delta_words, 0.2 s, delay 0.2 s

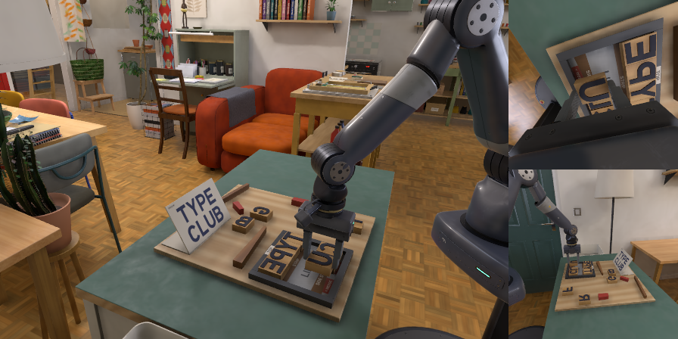R 158 467 614, 0 100 1, -89 0 46, 55. Base. Camera 540, 1 39 92, 100 -2 0

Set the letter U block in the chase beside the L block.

R left 1 down 21 tipaway 0 close 10
